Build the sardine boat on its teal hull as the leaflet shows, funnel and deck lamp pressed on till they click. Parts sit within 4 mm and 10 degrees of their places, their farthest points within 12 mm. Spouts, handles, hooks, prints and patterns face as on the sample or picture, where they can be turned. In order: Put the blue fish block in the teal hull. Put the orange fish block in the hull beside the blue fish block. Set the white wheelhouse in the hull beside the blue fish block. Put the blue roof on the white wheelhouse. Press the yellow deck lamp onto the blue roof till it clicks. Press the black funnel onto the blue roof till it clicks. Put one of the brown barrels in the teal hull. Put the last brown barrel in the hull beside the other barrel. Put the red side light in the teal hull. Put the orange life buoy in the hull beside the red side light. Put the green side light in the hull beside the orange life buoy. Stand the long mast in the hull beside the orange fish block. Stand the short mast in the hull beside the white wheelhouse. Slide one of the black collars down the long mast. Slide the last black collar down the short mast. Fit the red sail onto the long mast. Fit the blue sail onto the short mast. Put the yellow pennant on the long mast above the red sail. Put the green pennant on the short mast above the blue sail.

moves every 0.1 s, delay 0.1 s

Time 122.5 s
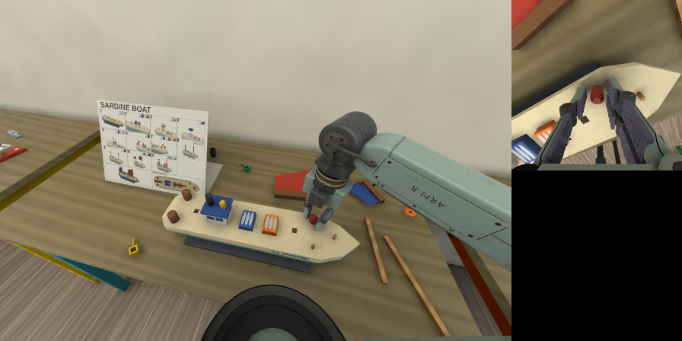C545 R539606315501600500575500433028e593557243 E512544

R501478500
R505474501e498493500
R511477502500500500505
R524485506500501500500
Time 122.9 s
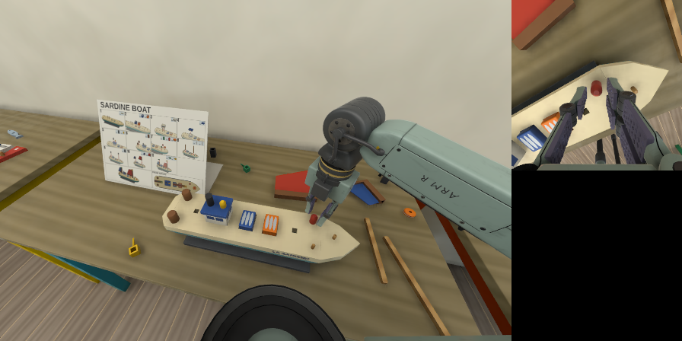C545 R540597315501600500575500433028e592554243 E512544

R538491509500502500511e496490484
R550499512500503500500e496492482
R557504513500503500507
R559508514500503500500
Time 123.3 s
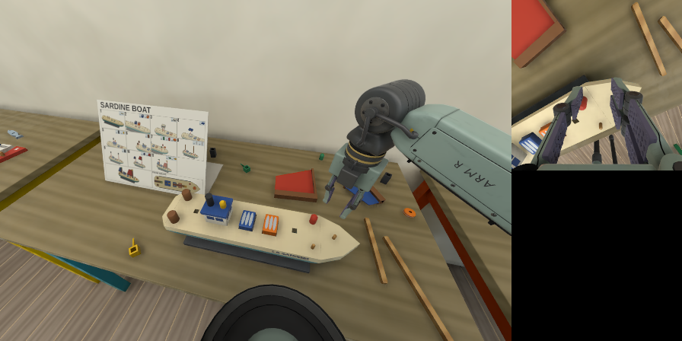C545 R555594319500600500573500432039e591552238 E512544

R560510514500504499509
R559512513500505499500
R558513514501505499504e500498503
R558513514501504499500e499494506
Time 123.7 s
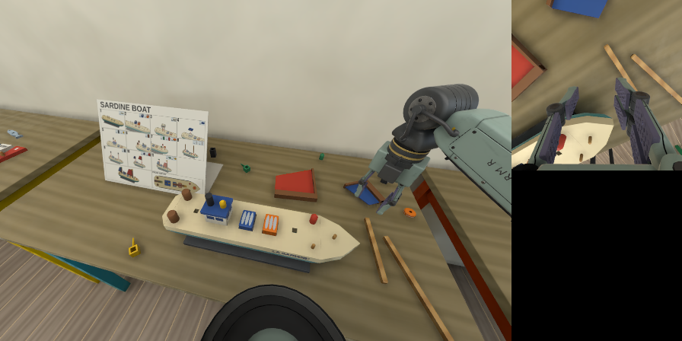C545 R580598325499600499569500427051e592557238 E512544

R560513514500504499500
R559515514500504499500
R557517514501504499500
R555519513501504499500
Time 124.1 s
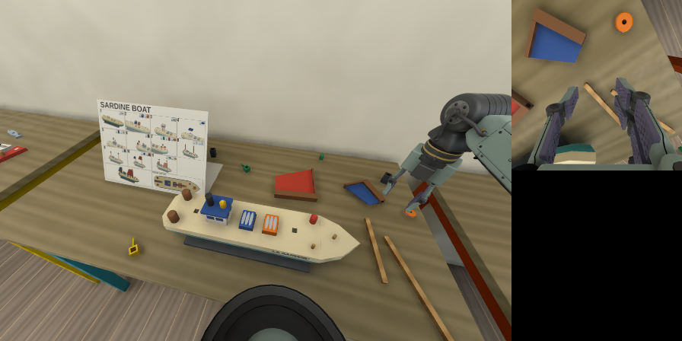C545 R604603331499600499564500423051e593557243 E512544

R552522513
R542524511500502498500
R530525508
R516523505
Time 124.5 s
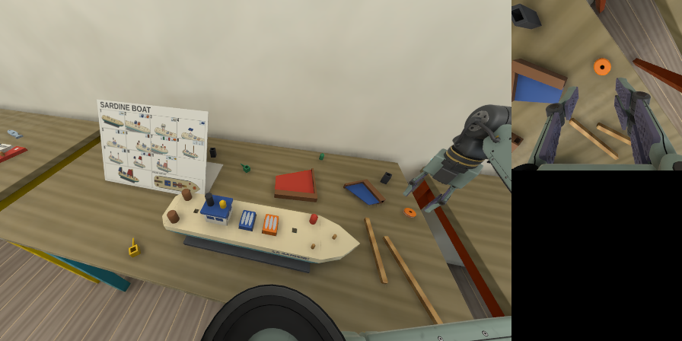C545 R625612336499600500561500421051e594562252 E512544

R506521503501501499500
R501513502
R500505500
hold
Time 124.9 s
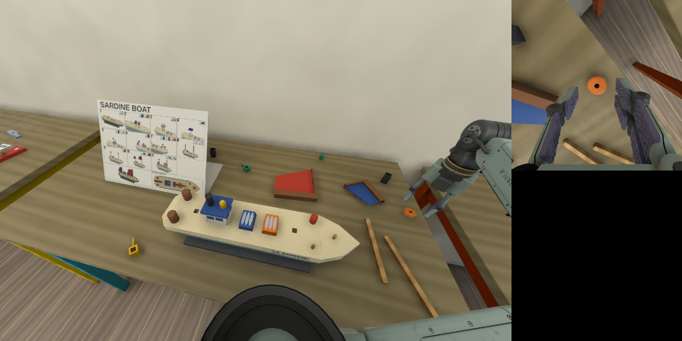C545 R630620337500600500560500420052e594567254 E512544

hold
R499510499
R498520498499500500500
R499524499
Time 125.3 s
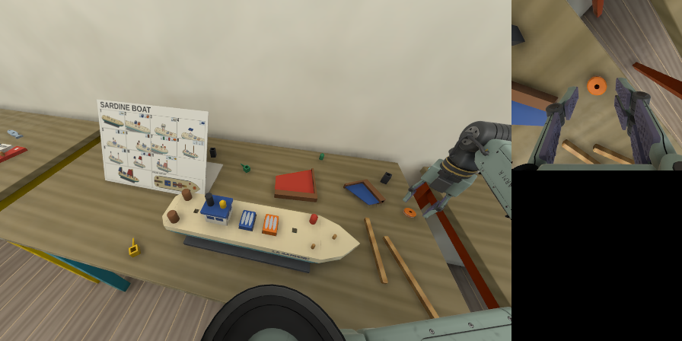C545 R630622337500600501560500420051e595567253 E512544

R500521500
R500513500
hold
hold
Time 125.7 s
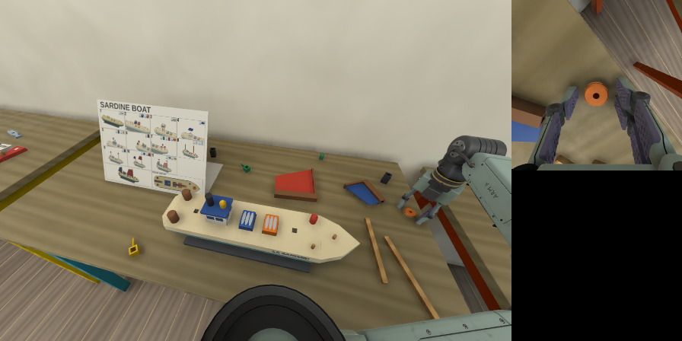C545 R629630336500600499560500420052e595571253 E512544

R500500500500500500460
R500500500500500500460
R500500500500500500460
R500500500500500500460
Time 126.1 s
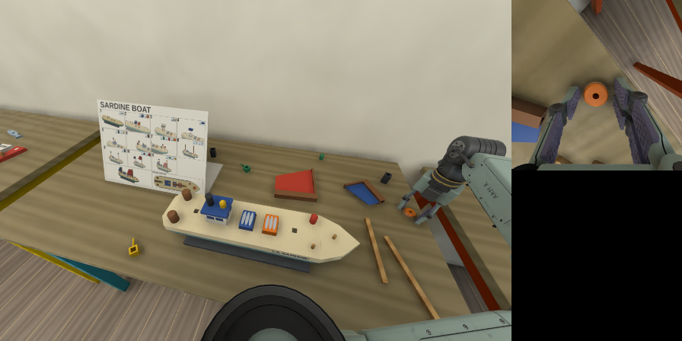C545 R629630336500600499560500420044e595571253 E512544

R500500500500500500460
hold
hold
hold
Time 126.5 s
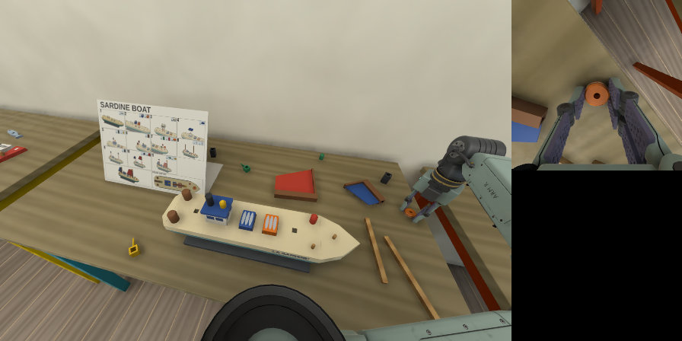C545 R629630336500600499560500420032e595571253 E512544

hold
hold
R500489500
R498478500
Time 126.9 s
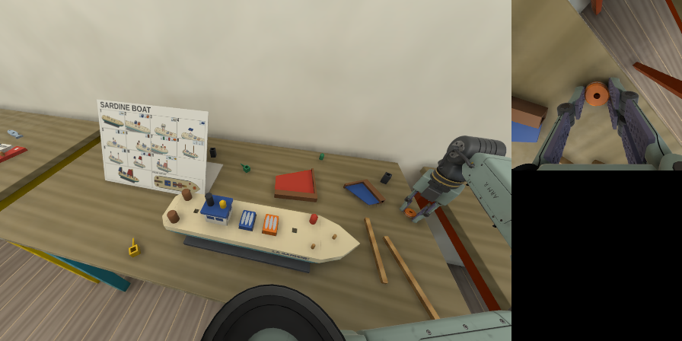C545 R629630336500600499560500420032e595571253 E512544

R492471497500499500500
R483472493500498500500
R470471488500498500500
R457471483500497501500
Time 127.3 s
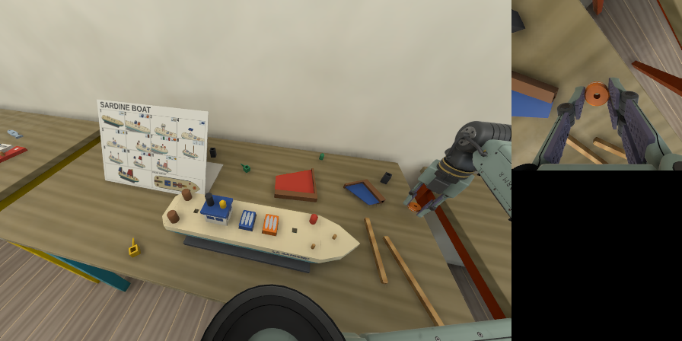C545 R624618334501600500561499421032e594566250 E512544

R449472480500497501500
R446476478499496501500
R444478478499495501500
R443480477499495501500e494491476
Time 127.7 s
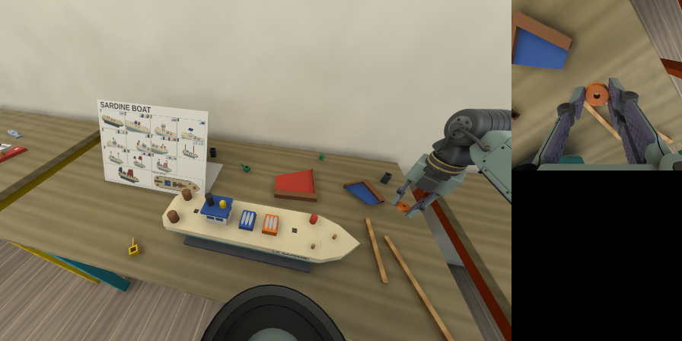C545 R603607326501600500565499424032e593558238 E512544

R444481478499495501500
R444482478499495502500
R444482478500496502500
R442483477500496501500
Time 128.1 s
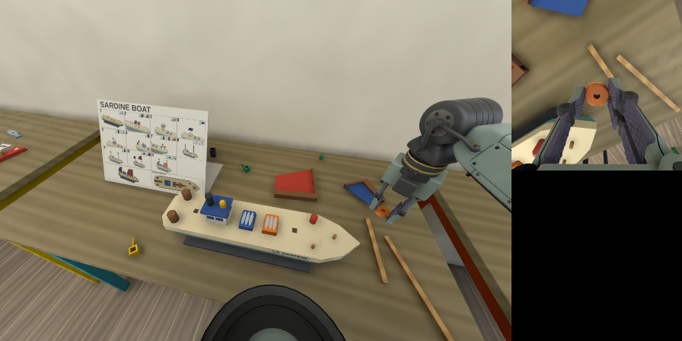C545 R580599316501600500571499429032e590553228 E512544

R443487477499496501500
R447491479499496501500
R457498483
R468505487
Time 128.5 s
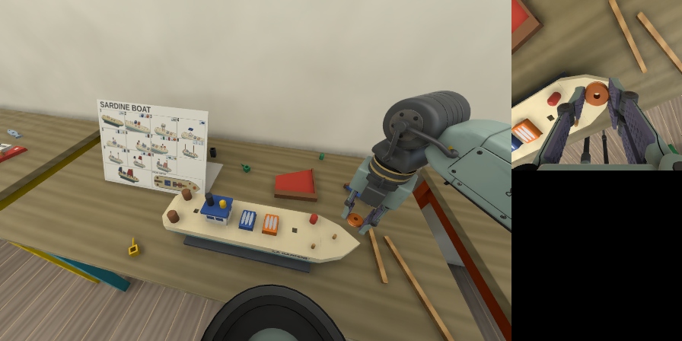C545 R557594306502600500574498433032e586548223 E512544

R481513493499499502500
R490517498
R497512500
hold
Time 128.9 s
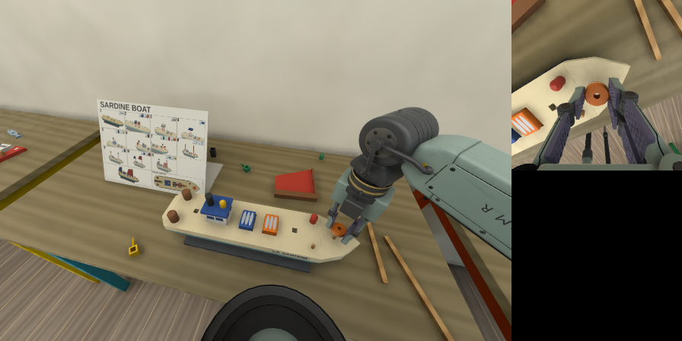C545 R550599304500600499575499434032e586548222 E512544

R500500500
hold
R500501500
R501505500501500500500
R501509500
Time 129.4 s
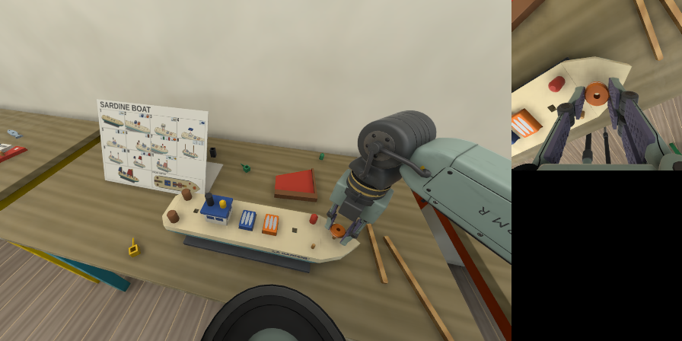C545 R550600304500600499575499434032e587549222 E512544

R500512500
R500512499
R500512500
R500511500
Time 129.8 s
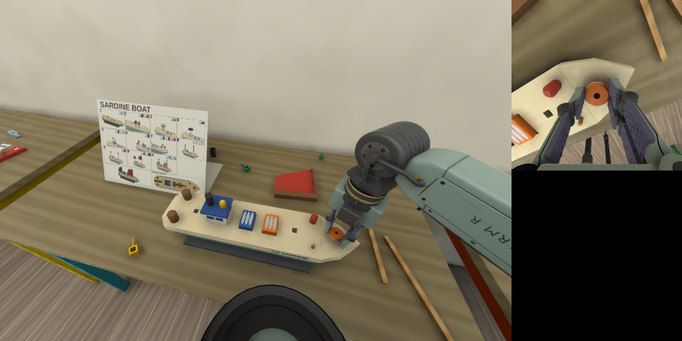C545 R550604303500600499575499434032e587551222 E512544

R500507500
hold
hold
R500501500500500500512
